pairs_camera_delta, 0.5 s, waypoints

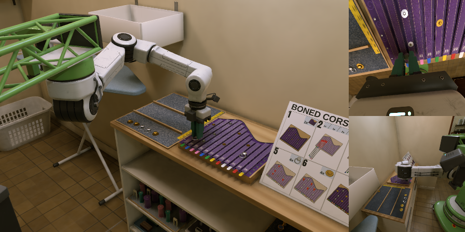R 91 71 1268, 3 88 48, 69 33 -64, 15. Base. Camera 752, -3 -88 -48

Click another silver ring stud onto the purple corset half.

position x=+13 y=+2 z=-7 rotation rx=+0.0 ry=+0.1 rz=-0.3 grip=-15 | base forward=+0 left=+0 turn_left=+0.0
